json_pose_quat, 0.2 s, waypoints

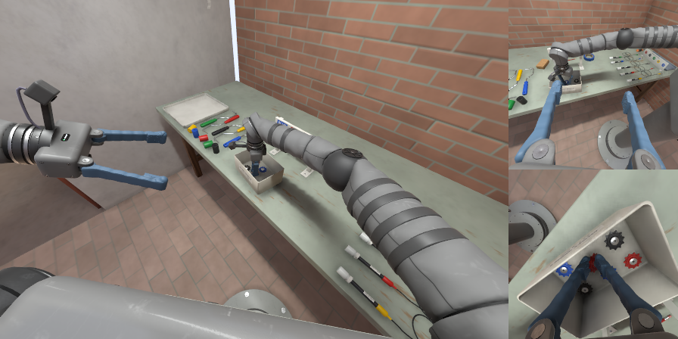R 617 86 33, 2 1 -100, 96 27 2, 9. L 331 250 371, 43 -78 -46, -89 -45 -7, 124. Camera 97 11 625, 67 10 -74, 15 -99 0
{"right": {"position": [0.617, 0.086, 0.033], "rotation": [0.005, 0.606, 0.795, 0.009], "gripper": 0.009}, "left": {"position": [0.331, 0.250, 0.371], "rotation": [0.247, 0.718, -0.463, 0.458], "gripper": 0.124}}

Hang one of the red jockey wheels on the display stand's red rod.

{"right": {"position": [0.618, 0.085, 0.028], "rotation": [-0.001, 0.606, 0.795, 0.002], "gripper": 0.004}, "left": {"position": [0.331, 0.251, 0.370]}}
